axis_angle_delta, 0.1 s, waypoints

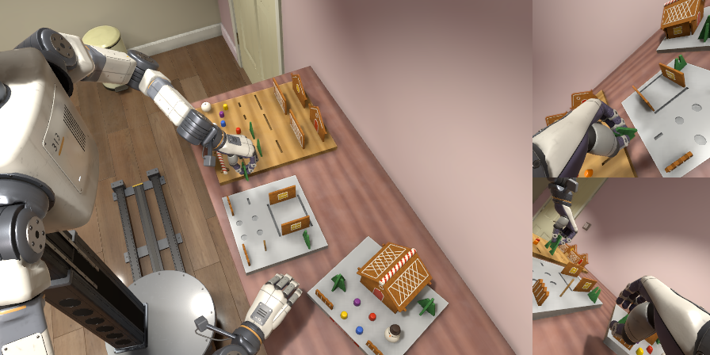R 490 -227 111, 46 49 -74, 52 53 67, 30, tips 15 24 124, 21 69 126, 4 69 125, -12 70 122, -27 72 109. L 451 144 114, -1 -3 -100, -100 -7 1, 1, tips 15 -39 124, 21 -56 124, 5 -54 123, -10 -40 66, -22 -39 59. Base. Camera 463 -589 1070, 4 59 -81, 98 -16 -7

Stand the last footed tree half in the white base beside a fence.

right position: 0.0 0.0 -0.1; gripper: 3.0; thumb: 0.0 0.0 0.0; index: 0.0 -0.1 0.0; ring: 0.0 0.1 0.0; little: 0.0 0.0 0.0
left position: -0.6 -2.9 -0.8; rotation: 0.57 -0.16 0.81 3.2; gripper: 0.0; thumb: -0.1 -1.1 -0.4; index: 0.0 0.5 -0.2; middle: 0.0 0.5 -0.3; ring: 0.0 0.0 0.0; little: 0.0 0.0 0.0
base: 0.0 0.0 0.0
